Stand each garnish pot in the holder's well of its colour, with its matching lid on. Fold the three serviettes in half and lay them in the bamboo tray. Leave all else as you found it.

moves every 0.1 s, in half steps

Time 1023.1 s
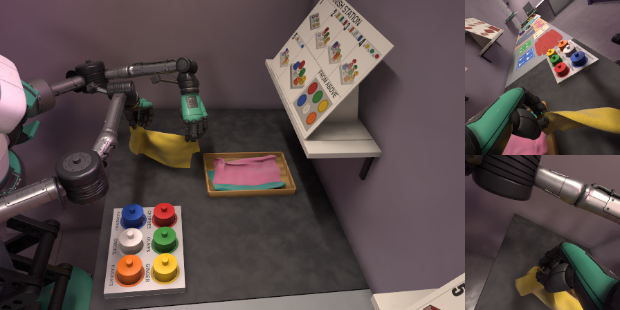C539 R436689508500600500521500598000t517543623i522558626m504557625r487552622l472553609e432647400 L481688495501600498471502596000t516458622i522443626m505443624r487449622l472447609e397662534

R493514484 L500518519500496500500
R495516481 L500520523500496500500
R496518479500498500500 L500522523500496500500
R496518479 L498524522500496500500
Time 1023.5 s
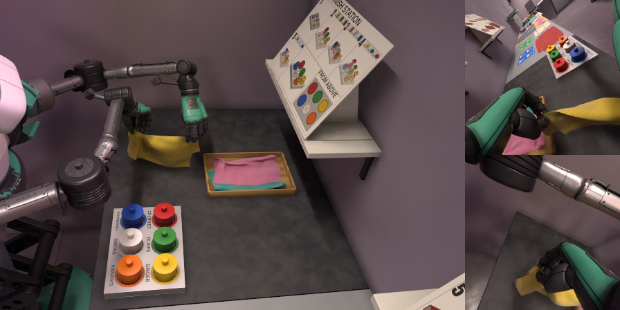C539 R435693505500600500521500598000t517543623i522558626m504557625r487552622l472553609e434648396 L481692500501600498469502595000t516458622i522443626m505443624r487449622l472447609e395662535

R498518480500496500500 L498524522500496500500
R500520481 L498524522500496500500
R501520479500496500500 L498524522500496500500
R501520479500496500500 L496526521
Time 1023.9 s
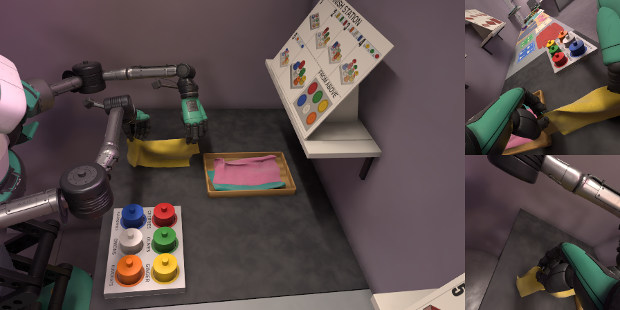C539 R435697501500600500518500598000t517543623i522558626m504557625r487552622l472553609e437650392 L481698505500600498466502594000t516458622i522443626m505443624r487449622l472447609e393664536

R500520481500496500500 L496526521500496500500
R501520482500496500500 L496526521502496501500
R501516487500496500500 L497520517
R502512489 L498514511501498498500
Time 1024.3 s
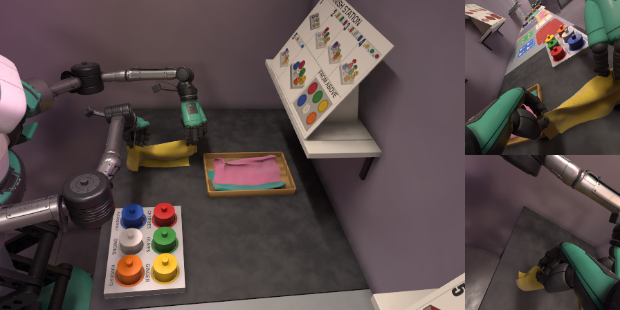C539 R435701497500600500515500599000t517543623i522558626m504557625r487552622l472553609e438652388 L480703509500600498464502593000t516458622i522443626m505443624r487449622l472447609e392665537

R500506496498498499500
hold
hold
hold
hold
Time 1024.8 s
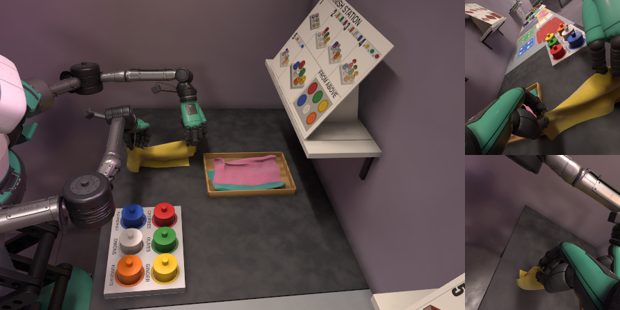C539 R435702497500600500515500599000t517543623i522558626m504557625r487552622l472553609e438652388 L480704509501600498463502593000t516458622i522443626m505443624r487449622l472447609e391666537

hold
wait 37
R499500506 L499504502
R497500512502498501500 L500508504
R496504519 L500512504
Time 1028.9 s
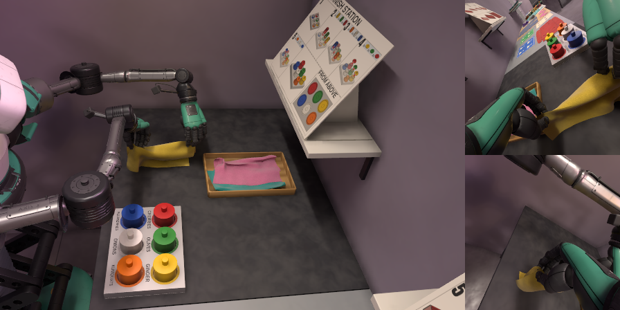C539 R435702498500600500514500599000t517543623i522558626m504557625r487552622l472553609e438652389 L480705510501600498463502593000t516458622i522443626m505443624r487449622l472447609e391666537

R495506523500498500500 L500514504
R494510522 L501516503
R497512517 L500516500
R497514512 L500514496
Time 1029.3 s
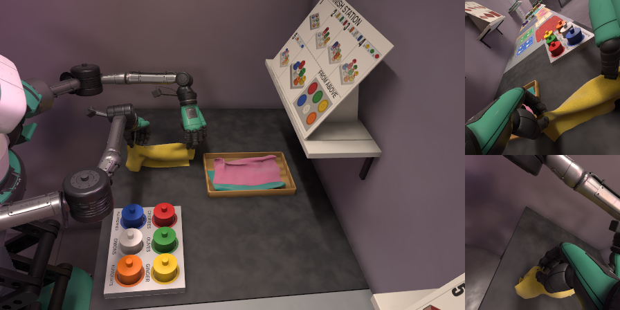C539 R435705502500600500513500599000t517543623i522558626m504557625r487552622l472553609e436654394 L480709510501600498463502593000t516458622i522443626m505443624r487449622l472447609e391667537

R499514509 L501514491
R499518506 L502512489
R500522504 L501512487
R499520502 L501510487
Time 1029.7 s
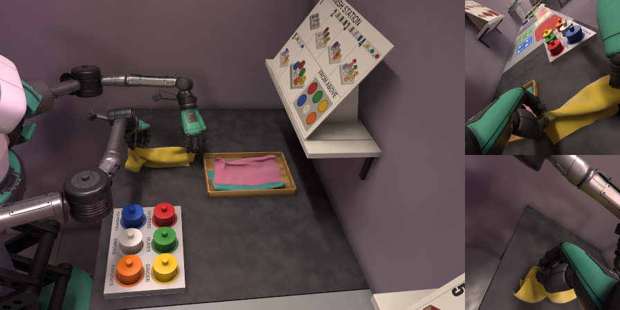C539 R434709504500600500513500599000t517543623i522558626m504557625r487552622l472553609e435656395 L480711508501600498463502593000t516458622i522443626m505443624r487449622l472447609e391668537

R499514502 L502506489
L500502496
hold
hold
hold
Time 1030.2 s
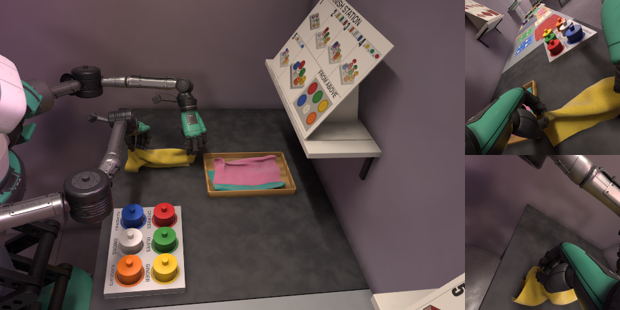C539 R434710504500600500513500599000t517543623i522558626m504557625r487552622l472553609e435657396 L481712507501600498463502593000t516458622i522443626m505443624r487449622l472447609e391669537

hold
R500502493 L500502496
R501506487 L502504489
R503510480 L500508484
R503514476e509518477 L501510482e503496499
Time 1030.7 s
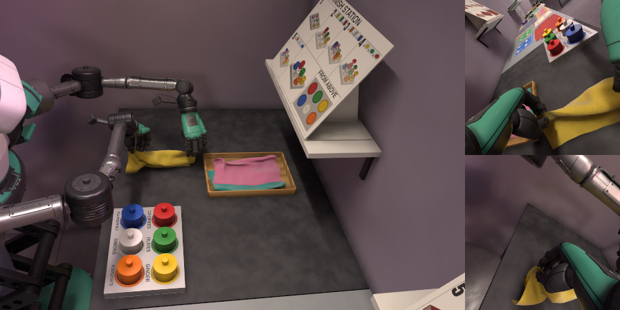C539 R435711502500600500513500599000t517543623i522558626m504557625r487552622l472553609e436657393 L481713505501600498463502593000t516458622i522443626m505443624r487449622l472447609e391669536

R501516475e510526476 L501512482
R501516475e508524475 L503510480
R503514476e508516475 L501514482
R503512476 L502512485
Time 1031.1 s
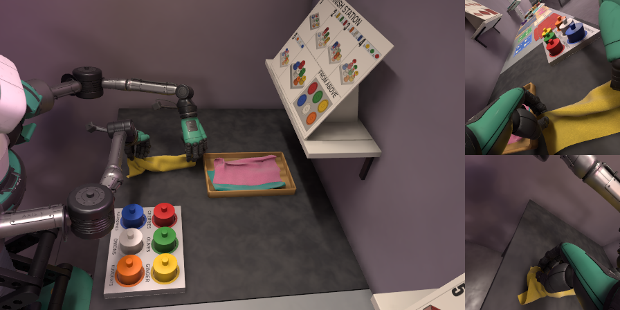C539 R435714496500600500513500599000t517543623i522558626m504557625r487552622l472553609e438661388 L481715501501600498463502593000t516458622i522443626m505443624r487449622l472447609e392669536

R502512480 L501512487
R503508488 L502506489
R500504493
hold
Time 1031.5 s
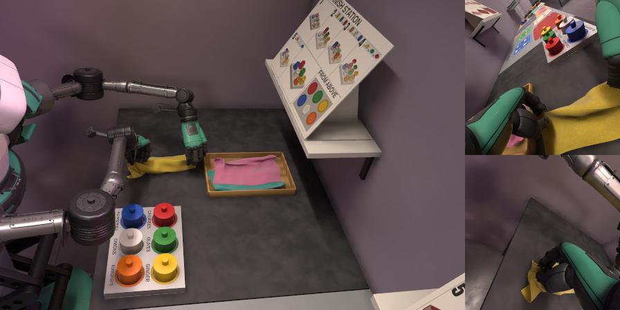C539 R436716493500600500513500599000t517543623i522558626m504557625r487552622l472553609e439662385 L481717500501600498463502593000t516458622i522443626m505443624r487449622l472447609e392670536

hold
hold
L500500500
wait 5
R500500500 Lt501487495m500505499
Rt500508497i499491497m500497498r500502500l500503500 Lt500493497i499508497m500502499r500497500l500497500
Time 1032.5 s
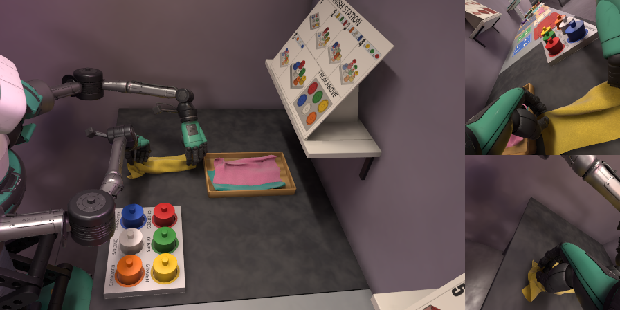C539 R436717493500600500513500599000t517543623i522558626m504557625r487552622l472553609e439662385 L481717500501600498463502593000t516458622i521444626m505443625r487449622l472447609e393670536

Rt499497500i499499499m500502499r500507500l500506500 Lt499503501i499500499m499498500r500492500l500494500
Rt498490502i499503500m500504500r500508499l500508500 Lt499509502i500496500m499496500r500492499l500493500
Rt498489502i500504500m501504500r500508500l500507500 Lt499511503i500495500m500496501r500492500l501493500
Rt499491502l501505500 Lt499508502l500494500
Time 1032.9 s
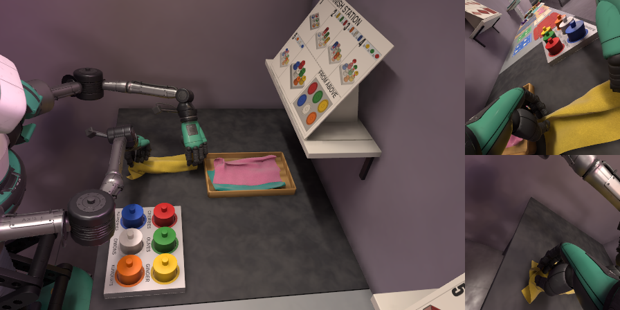C539 R436717493500600500513500599012t515534624i521561625m504561625r487561622l472562609e439662385 L481717500501600498463502593012t515467624i521440625m504439625r487439621l473439609e393670536

Rt500497500m500501500
hold
Rt500498500i500502500m500503500r500503500l500503500 Lt500502500i500497500m500498500r500498500l500497500
Rt500496500i500504500m500504500r500504500l500505500 Lt500504500i500496500m500496500r500496500l500496500
hold
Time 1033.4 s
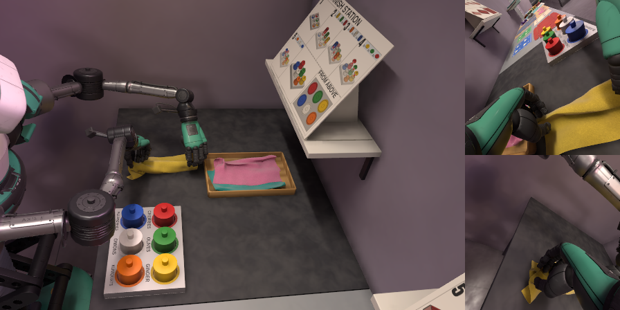C539 R436717493500600500513500599017t515531624i521563625m504563625r487564622l473566609e439662385 L481717500501600498463502593018t515470625i521437625m504437626r487436622l472434609e393670536

Rl500502500
R500498500t500497500i500503500m500503500r500502500l500502500 Lt500502500i500498500m500498500r500498500l500498500
R500494500i500502500 L498494499i500498500m500498500r500498500l500498500
R500490500t500497500i500502500m500503500r500503500l500503500 L498490499t501502500i500498500m500498500r500498500l500498500
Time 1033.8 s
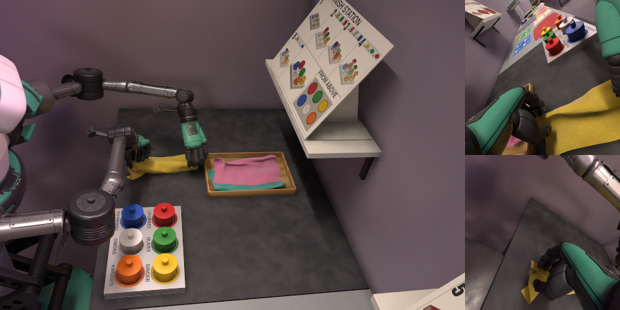C539 R436716493500600500513500599025t515527624i521567626m504567625r487567622l473569609e439662385 L481717499501600498463502593025t514473625i521433625m504433626r487433622l472431609e392670536

R500486500 L500484500i500498500m500498500r500498500l500498500
R500480500t500498500i500502500m500502500r500502500l500502500 L500480500t500502500i500498500m500498500r500498500l500498500
R500474500 L500476500t500502500i500498500r500498500
R498474499 L498476499
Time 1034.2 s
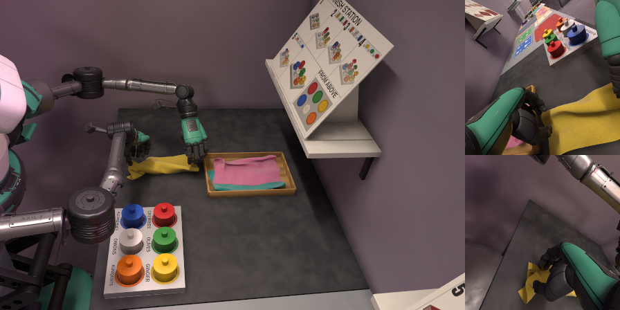C539 R436712494500600500513500599029t515525624i521569626m504569625r487570622l473571609e439660385 L481713500501600498463502593029t515475625i521431625m504431626r487430622l472429609e393669536

R498484499 L498484499
hold
hold
R501498498t500499500r500501500l500501500 L500494500499498502500
R500484493500502500500t500498500i500502500m500501500r500502500l500502500 L500476504500492500500t500505500i500496500m500495500r500496500l500495500
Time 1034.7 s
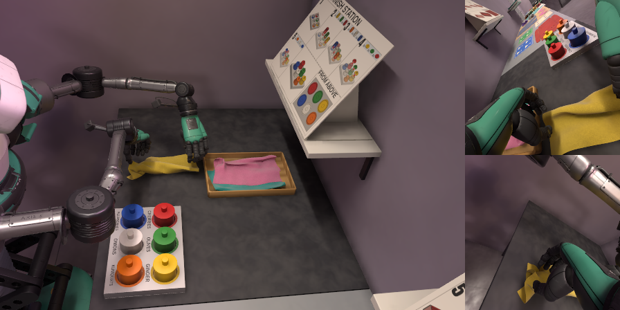C539 R436710493500600500513500599029t515525624i521569626m504569625r487570622l473572609e439659385 L481711500500600498463502593030t515475625i521431625m504431626r487430622l472429609e393668536

R500468484500506500500t500497500i500503500m500503500r500503500l500503500 L498458508500486500500t500502500i500498500m500498500r500498500l500498500
R502452473500510500500t500496500i500504500m500504500r500503500l500504500 L495454511500478500500t500507500i500493500m500493500r500493500l500493500
R503446464500512500500i500502500l500502500 L492464514500470500500t500502500i500499500m500499500r500499500l500498500
R504452458500514500500t500497500i500503500m500503500r500503500l500503500 L489476519500466500500t500507500i500494500m500494500r500494500l500493500
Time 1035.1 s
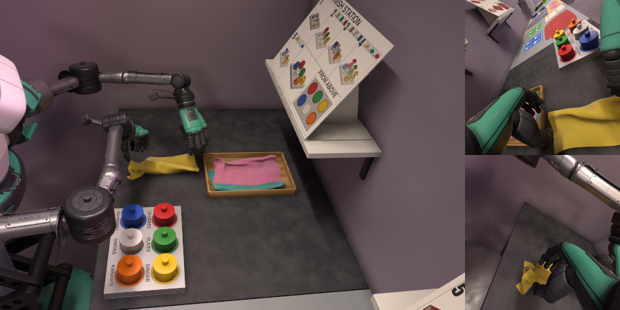C539 R436702488500600500519500598037t515521624i521573626m504573625r487573622l473575609e441655380 L481703502501600499449502586041t515481625i521425625m504425626r487425622l472423609e389665539

R505462454500516500500t500497500 L486484519500468500500t500501500i500499500m500499500r500499500l500499500
R508470449500516500500t501497500i500503500m500503500r500503500l500503500 L481490519500468500500t500506500i500493500m500494500r500494500l501494500
R509474442499518502500 L481492516498468499500t500501500i500499500m500499500r500499500l501499500
R510476438497520501500t500497500i500503500m500503500r500503500l500503500 L481494512498468499500t500507500i500494500m500494500r500494500l500494500
